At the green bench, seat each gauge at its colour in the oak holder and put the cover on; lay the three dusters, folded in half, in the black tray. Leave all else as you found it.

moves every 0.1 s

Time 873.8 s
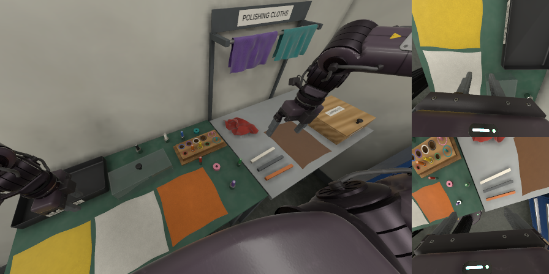C548 R566598339490599500598510520110e608515272 L386631290500600500462500592039e368538223

R500528490498507506500e516530500
R494530489498506506500e515533502
R488531488497505506500e513534505
R481532487497503506500e510535508
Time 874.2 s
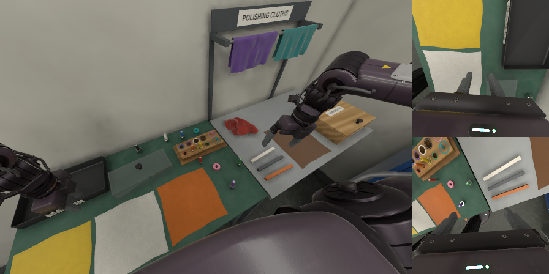C548 R564612334480598498597520509110e615529272 L385631290500600500462500592039e368538223

R475531487497501506500e507535511
R470529487496500505500e504537517
R467528486496498504500e501535520
R464526485497496503500e497531523
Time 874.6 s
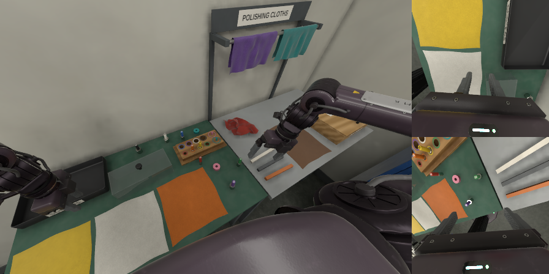C548 R551626329472596492595529508110e617544278 L385631290500600500462500592039e368538223

R464522485498495501500e494526525
R465518485499493500500e491521527
R467517484500492499500e488520527
R471514486501492498500e486514527 Le500498501
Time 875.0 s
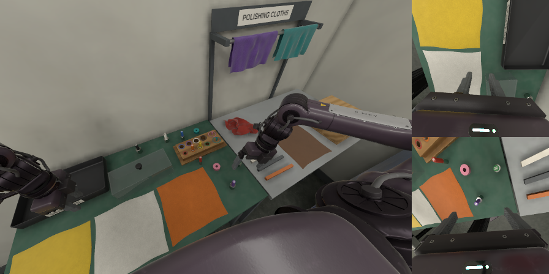C548 R536635323473595487594529517110e613554289 L386631290500600500462500592039e368538223

R476512487502492497500e486509527
R478511487503490495500e482504532
R484509489504490493500e481500530
R490507492504492494500e483496525
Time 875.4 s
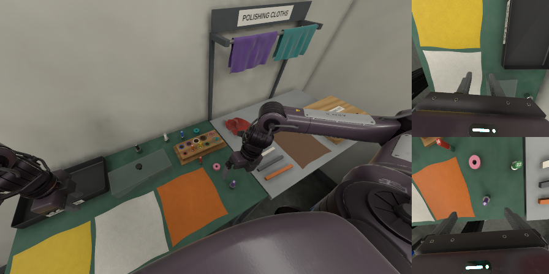C548 R527640318481598488593521531110e606556301 L386631290500600500462500592039e368538223

R494506494504493494500e484493521
R498504497505494494500e485492519
R502503498505494494500e486490516 Le501499503
R503503499505495494500
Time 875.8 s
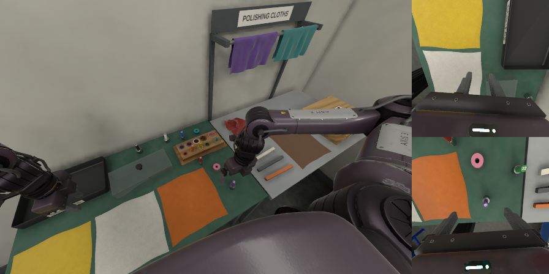C548 R525642317492599493591510541110e600553308 L386632290500600500462500592039e368538223

R504502501504496495500e488490511
R504501501503497496500e490490509
R504500502503497497500e493493506
R504500500502498497500e495496505
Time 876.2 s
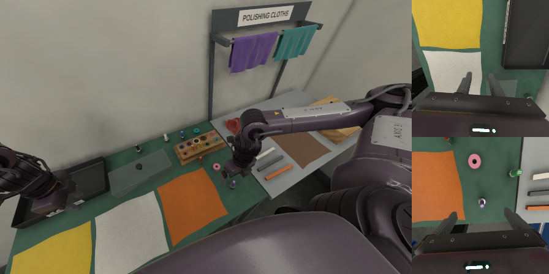C548 R527643318499600498589502546110e597549312 L386632290500600500462500592039e368537223

R502499500e495497504
hold
R500499499501500500500
hold
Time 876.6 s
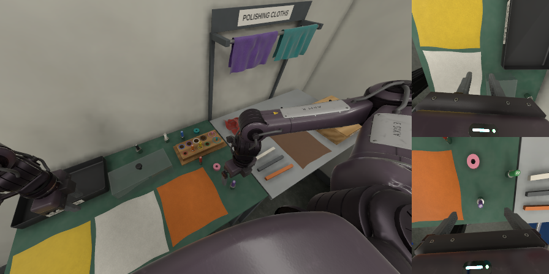C548 R527643318500600500588500547110e596548312 L386631290500600500462500592039e368537223

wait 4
R501499499
hold
hold
hold
R501505499500500500486
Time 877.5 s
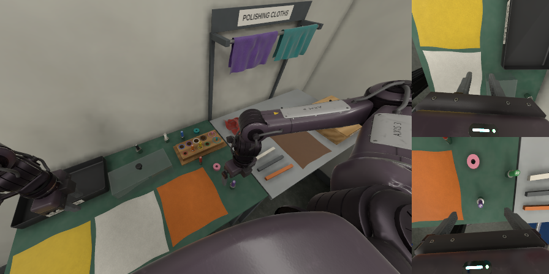C548 R527643318500600500588500547110e596548312 L386631290500600500462500592039e368537223

R501510499500500500460
R500514499
R500518499500500500460
R500520499500500500460
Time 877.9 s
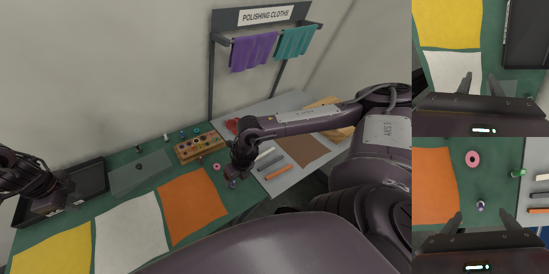C548 R527650318500600500588500547080e594550314 L386631290500600500462500592039e368537223

R500520499500500501460
R501518499500500501460
R501516499500500500470
R501513498
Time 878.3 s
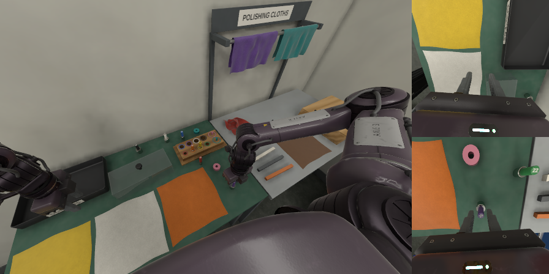C548 R527658318500600499588500547028e593554315 L386631290500600500462500592039e368537223

R500509499
R500505499
hold
hold
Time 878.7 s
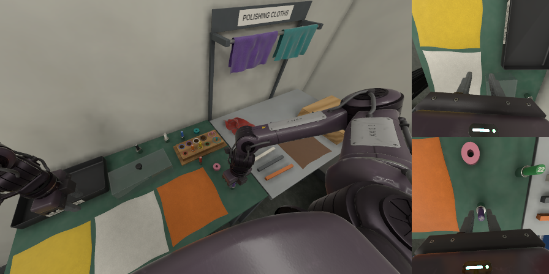C548 R527660318500600500588500547028e592555316 L386631290500600500462500592039e368537223

R501499499501500500472
hold
R501499500500500500500
hold
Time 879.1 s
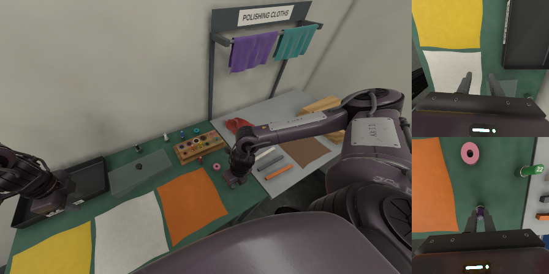C548 R527660318500600500588500547014e592555316 L386631290500600500462500592039e368537223

hold
hold
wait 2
R500494499
R500487499
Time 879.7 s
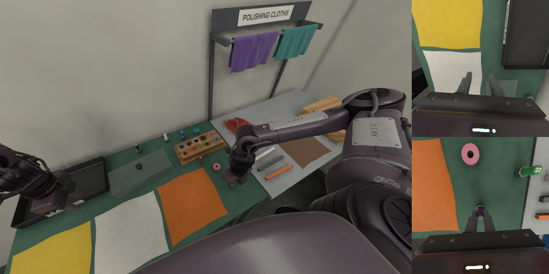C548 R527659318500600500588500547014e592554316 L386631290500600500462500592039e368537222

R499479500
R497474503
R489473511
R481475520
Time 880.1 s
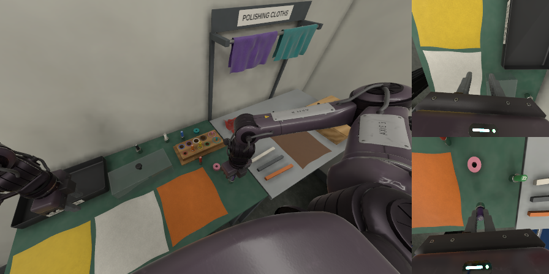C548 R524648322500600500588500547014e592551316 L386631290500600500462500592039e368537223

R475479527
R472482530e470488518
R471484531e469488517
R471485532e469491515
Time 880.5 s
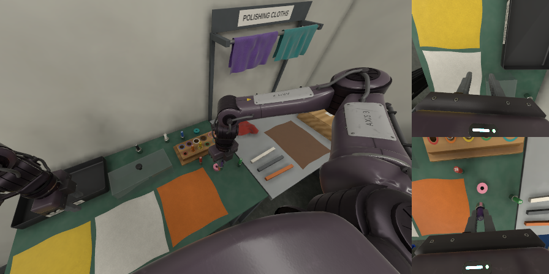C548 R512640335500600500588500547014e581546322 L386632290500600500462500592039e368537222

R471488531e467495514
R470490532e463490513
R469493532e460487511
R469494533e460491509
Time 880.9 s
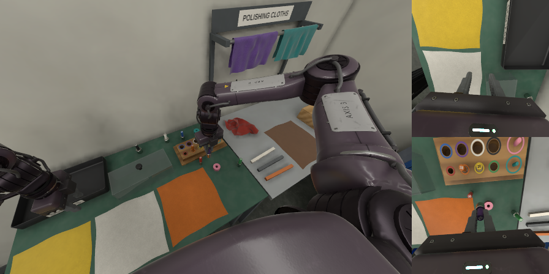C548 R498637350500600500588500547014e565542328 L386632290500600500462500592039e368537222

R470496533e461497507
R470497533e457502506
R470498533e454505504
R470498532e453505501
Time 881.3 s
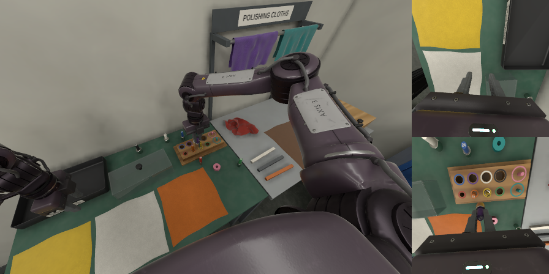C548 R486636363501600499588500547014e547542331 L386632290500600500462500592039e369537222

R471499532e451506497
R473502530
R480511522
R488520514
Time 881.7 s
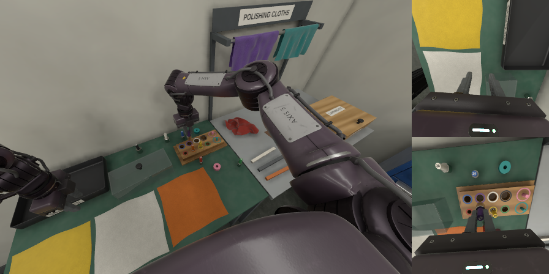C548 R473639377500600499588500547014e528545329 L386631290500600500462500592039e369537222

R496524506
R501522501
R503516499
R502511499
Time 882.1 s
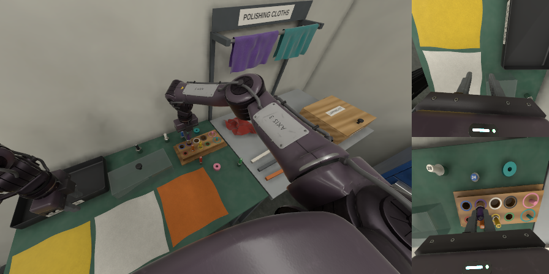C548 R472648378500600500588500547014e523553328 L386631290500600500462500592039e369537222

hold
R502501498
hold
hold
hold
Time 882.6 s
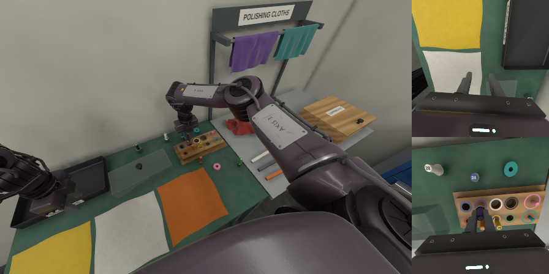C548 R472649378500600500588500547014e522554328 L386631290500600500462500592039e369537222

hold
R503498497
hold
hold
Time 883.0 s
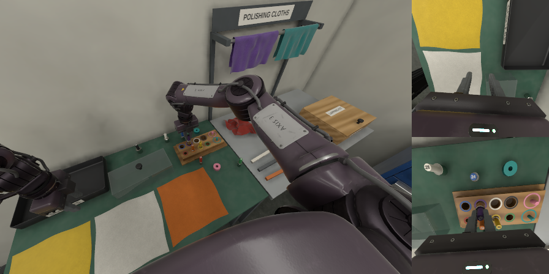C548 R473649378500600500588500547014e523553328 L386631290500600500462500592039e369537222

hold
R502500499
R502501499
R502502499
R502502498
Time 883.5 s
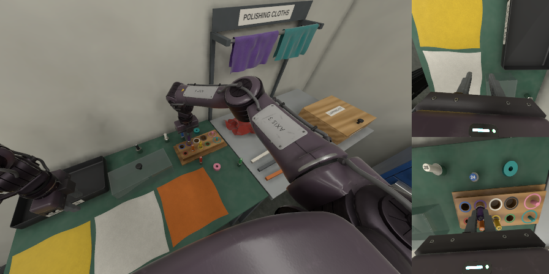C548 R473650378500600500588500547014e523554328 L386631290500600500462500592039e369537222

R502502498
R502502499
R502502499
R502502498
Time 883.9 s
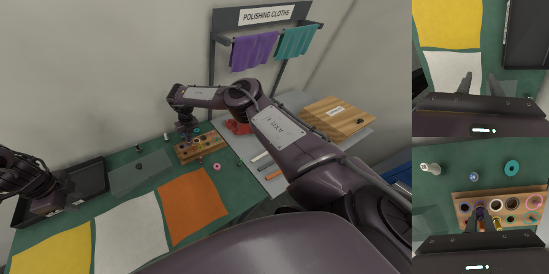C548 R473652378500600500588500547014e522555328 L386631290500600500462500592039e369537222

R502503498
R502503499
R502503499
R502503498
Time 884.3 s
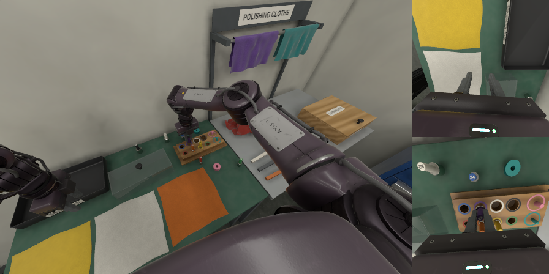C548 R473654378500600500588500547014e522556327 L386631290500600500462500592039e369537222

R502502498
R502502498
R502503499
R502503499
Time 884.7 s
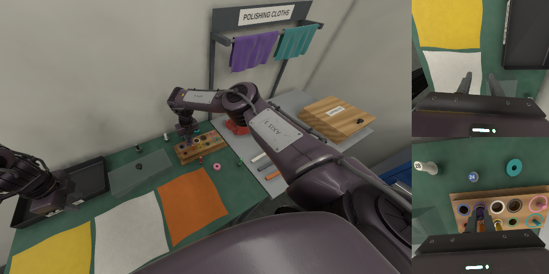C548 R473655378500600500588500547014e521557327 L386631290500600500462500592039e369537222

R502502498
R502502498
R502503498
R502503498
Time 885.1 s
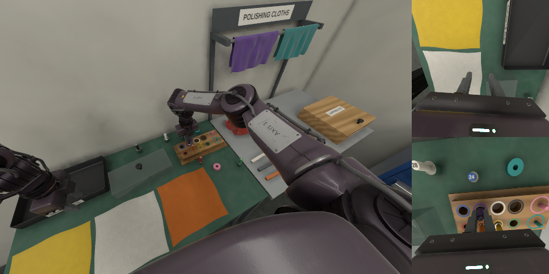C548 R473657378500600500588500547014e520559327 L386631290500600500462500592039e369537222

R502503498
R502504498
R502499499
hold
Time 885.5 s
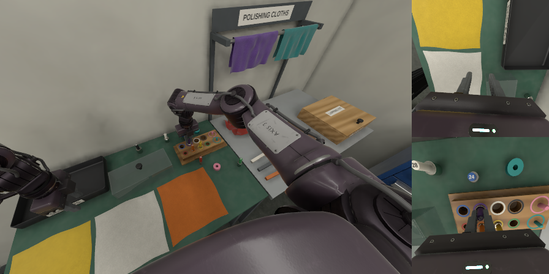C548 R473657379500600500588500547014e520559327 L386631290500600500462500592039e369537222

hold
R502499498
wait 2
R502499498500500500514
hold
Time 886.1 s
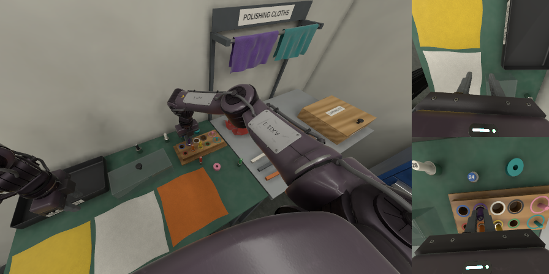C548 R473657378500600500588500547014e520559327 L386631290500600500462500592039e369537222

hold
hold
hold
hold
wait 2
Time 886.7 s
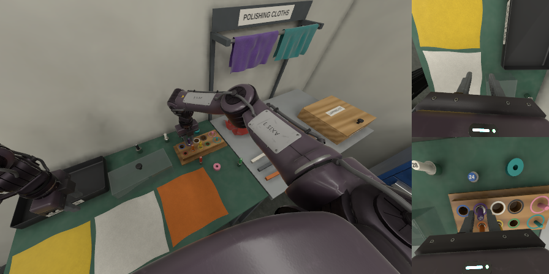C548 R473657378500600500588500547028e520559327 L386631290500600500462500592039e369537222

R502494498
R502488498
R503482498
R503478496
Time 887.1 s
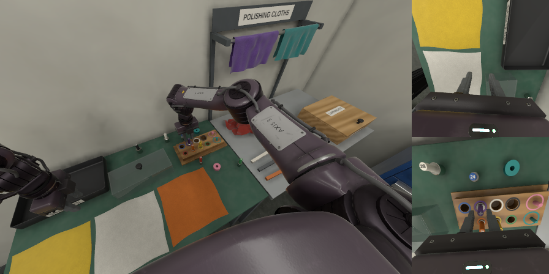C548 R473652378500600500588500547028e522556328 L386631290500600500462500592039e369537222

R508478489
R514481480
R520488471
R523496465e537491505
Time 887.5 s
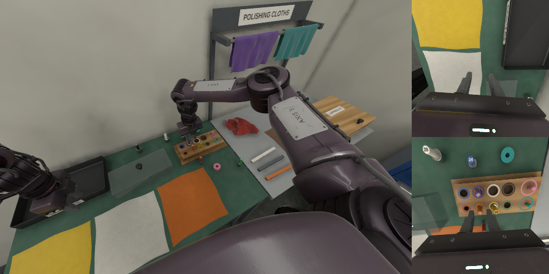C548 R479645368500600501588499547028e536549331 L386631290500600500462500592039e369537222

R524499463
R523501463
R521505466
R518512471
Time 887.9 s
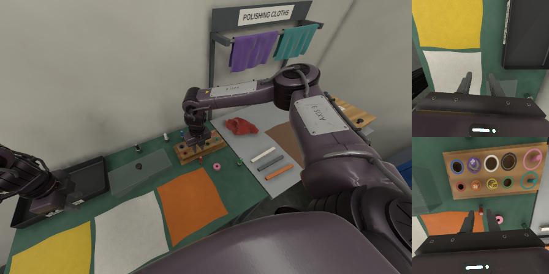C548 R487645355500600501588499547028e551548331 L386631290500600500462500592039e369537222

R512520481
R506524492e498509501
R502523497
R500518499
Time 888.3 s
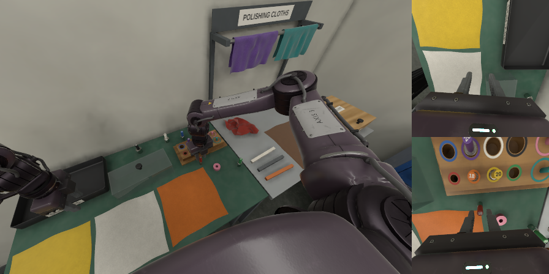C548 R490656350500600500588500547028e553552331 L386631290500600500462500592039e369537222

R501514499
R501509499
hold
hold
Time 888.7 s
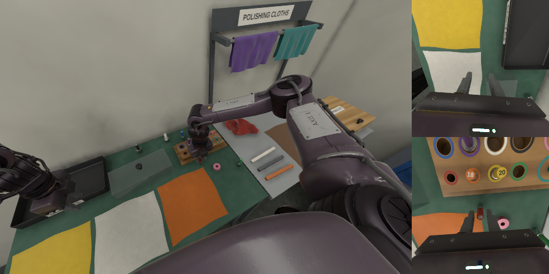C548 R490660350500600500588500547028e552554332 L386631290500600500462500592039e369537222

R501499500500500501472
hold
R501500499500500500500
hold
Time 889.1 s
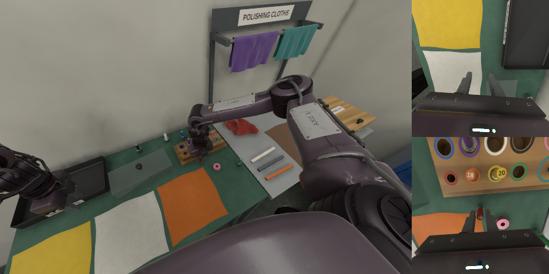C548 R490660350500600500588500547016e552555331 L386631290500600500462500592039e369537222

hold
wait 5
R500499500
hold
R501499500
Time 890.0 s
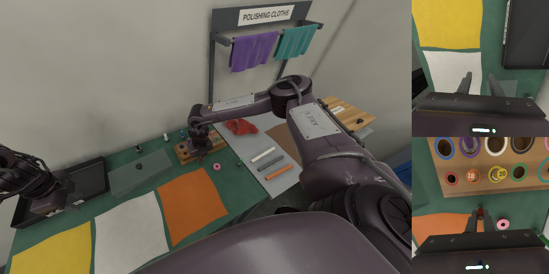C548 R490660350500600500588500547014e552555331 L386631290500600500462500592039e369537222

hold
hold
R501493499
R501486499
R501479499
